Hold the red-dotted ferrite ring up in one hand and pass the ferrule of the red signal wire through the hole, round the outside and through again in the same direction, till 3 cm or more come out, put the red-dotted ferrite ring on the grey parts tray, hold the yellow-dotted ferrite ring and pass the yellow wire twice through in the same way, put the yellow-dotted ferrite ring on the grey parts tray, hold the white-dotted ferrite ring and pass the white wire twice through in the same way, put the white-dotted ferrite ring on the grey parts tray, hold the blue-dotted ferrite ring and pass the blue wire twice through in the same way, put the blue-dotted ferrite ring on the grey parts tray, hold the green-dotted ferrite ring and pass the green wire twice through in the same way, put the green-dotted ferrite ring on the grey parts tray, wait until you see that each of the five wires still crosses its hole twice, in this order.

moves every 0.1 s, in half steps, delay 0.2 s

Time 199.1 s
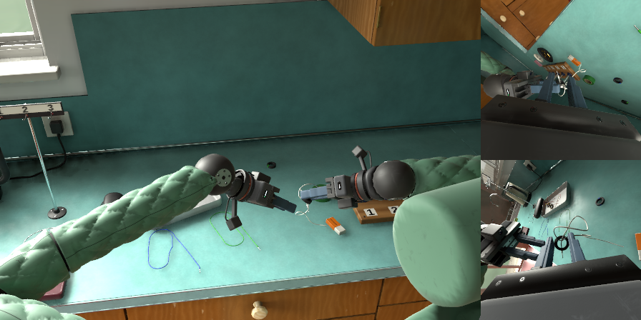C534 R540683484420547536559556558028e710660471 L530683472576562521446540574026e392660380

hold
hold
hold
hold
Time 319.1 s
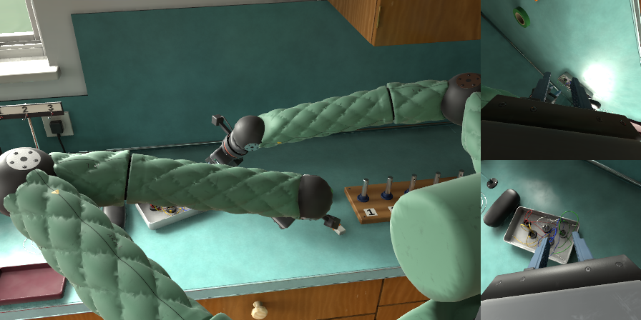C534 R477694531443574534551499586047e631622491 L525682473483568571431543442040e416615408

R541408474e536466489
R537416479e532468488
R528436482
R520454489
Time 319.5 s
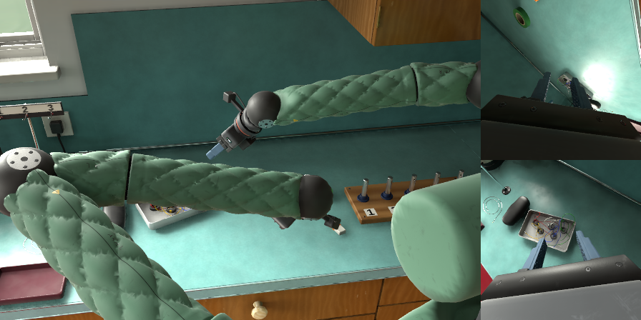C534 R485674526443574535551499586058e641611488 L525682472483568571431543442040e416615408

R511478493
R505490497499500502503
hold
R501496498500500500500
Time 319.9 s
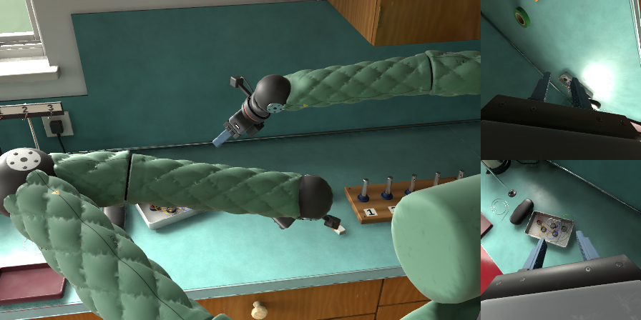C534 R490665523443574535551499586058e645606486 L525682473483568571431543442040e416616408

hold
R503496497
hold
hold
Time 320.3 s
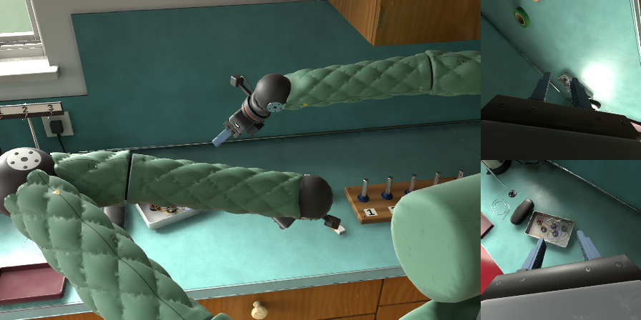C534 R489665523443574534551500586061e645606486 L525682473483569571431543442040e416616408

hold
hold
hold
hold
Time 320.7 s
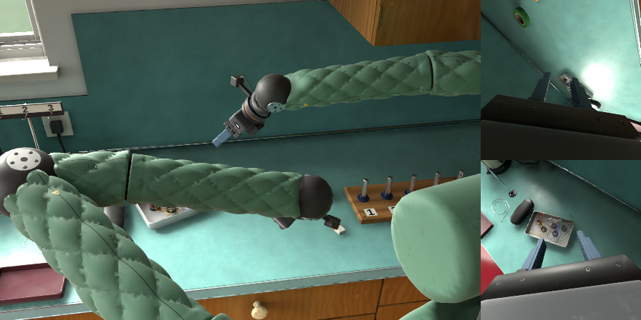C534 R490665523443574534551500586061e646606486 L525682473483568571431543442040e416616408

hold
hold
hold
hold
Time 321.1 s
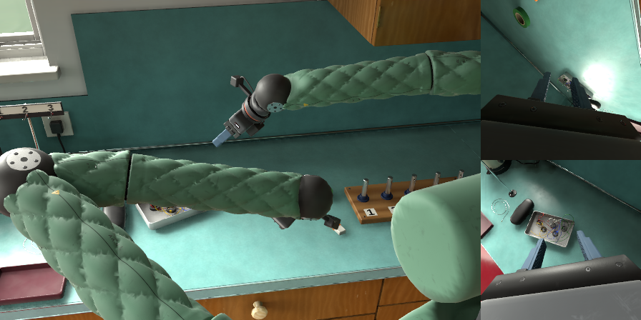C534 R490665523443574534551500586061e646606486 L525682473483568571431543442040e416616408

hold
hold
hold
hold
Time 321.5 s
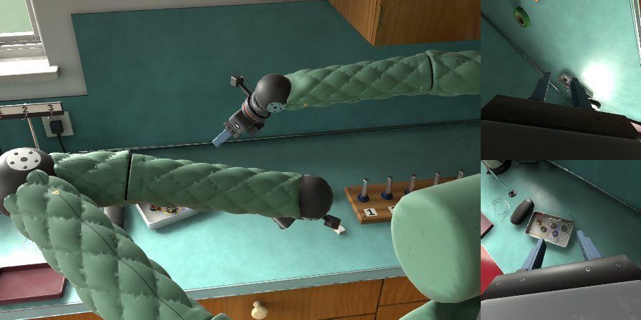C534 R490665523443574534551500586061e646606486 L525682473483568571431543442040e416616408

hold
hold
hold
hold
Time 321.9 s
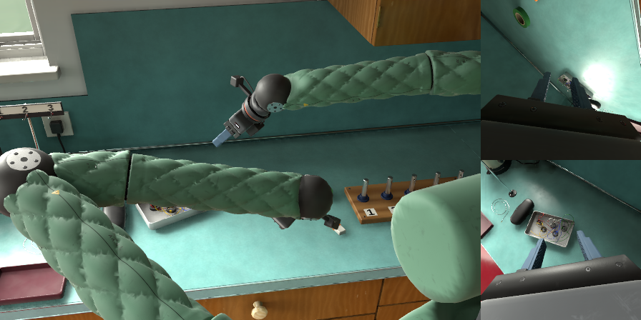C534 R490665523443574534551500586061e646606486 L525682473483568571431543442040e416616408

hold
hold
hold
hold
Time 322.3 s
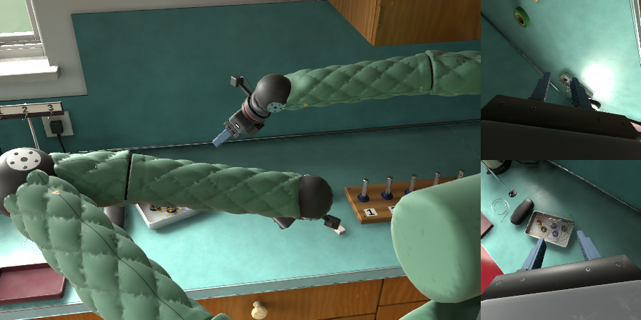C534 R490665523443574534551500586061e646606486 L525682473483568571431543442040e416616408

hold
hold
hold
hold
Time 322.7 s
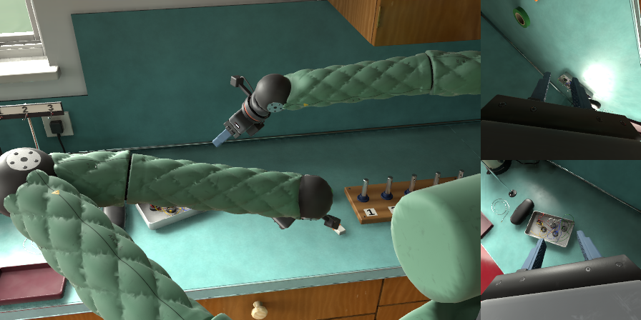C534 R490665523443574534551500586061e646606486 L525682473483568571431543442040e416616408

hold
hold
hold
hold
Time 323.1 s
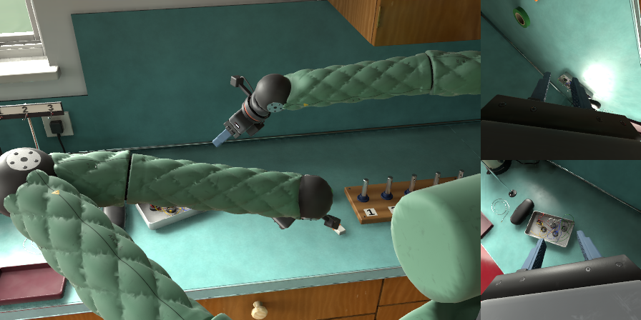C534 R490665523443574534551500586061e646606486 L525682473483568571431543442040e416616408

hold
hold
hold
hold
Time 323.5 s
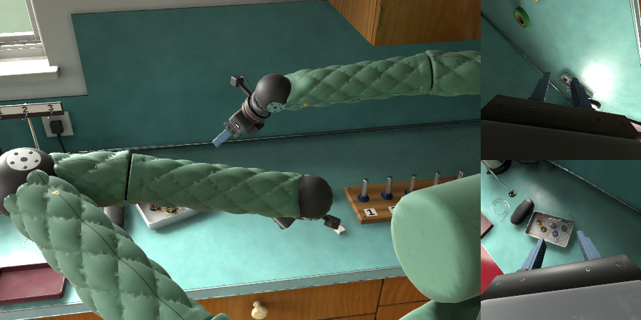C534 R490665523443574534551500586061e646606486 L525682473483568571431543442040e416616408

hold
hold
hold
hold
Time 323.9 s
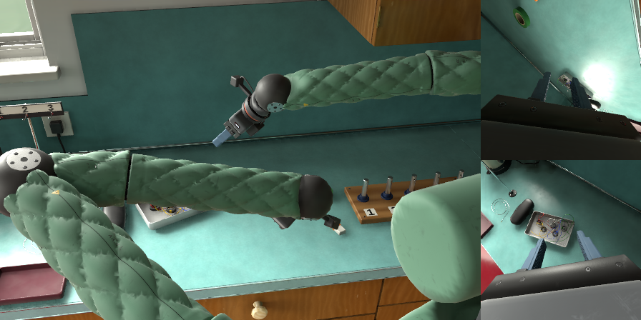C534 R490665523443574534551500586061e646606486 L525682473483568571431543442040e416616408

hold
hold
hold
hold
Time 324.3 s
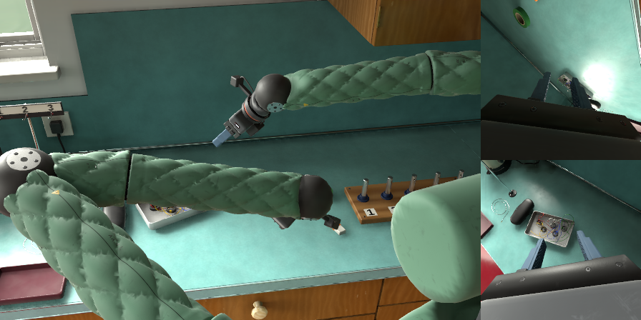C534 R490665523443574534551500586061e646606486 L525682473483568571431543442040e416616408

hold
hold
hold
hold
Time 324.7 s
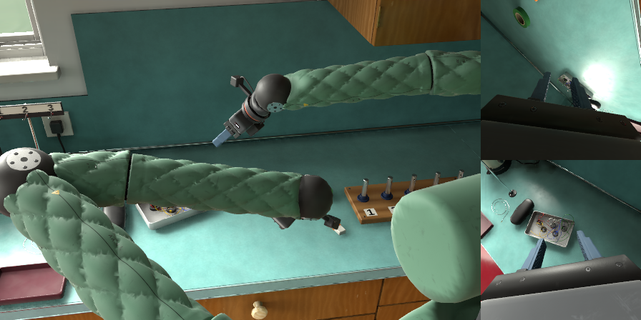C534 R490665523443574534551500586061e646606486 L525682473483568571431543442040e416616408

done
